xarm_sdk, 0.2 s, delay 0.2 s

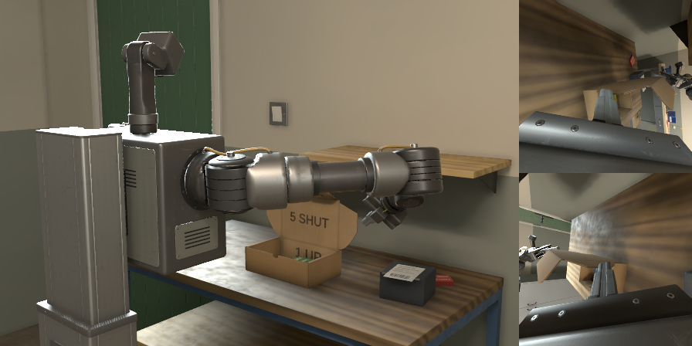R 671 -190 179, 29 77 -57, 37 -64 -68, 0. L 667 220 179, 31 -76 -57, -35 -64 68, 0. Base. Camera -759 -1103 598, 72 67 -17, 68 -73 -1
right.set_servo_cartesian([670.5, -190.2, 179.3, -129.9, -27.9, 0.6])
right.set_gripper_position(0)
left.set_servo_cartesian([666.6, 219.8, 178.5, 129.9, -28.0, 0.4])
left.set_gripper_position(0)
base.move(0.0, 0.0, 0.0)

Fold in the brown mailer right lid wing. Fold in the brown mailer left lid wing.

right.set_servo_cartesian([667.4, -174.9, 178.8, -129.9, -27.9, 0.5])
left.set_servo_cartesian([664.0, 205.6, 178.1, 130.0, -27.9, 0.4])
left.set_gripper_position(1)
base.move(0.1, 0.0, 0.0)
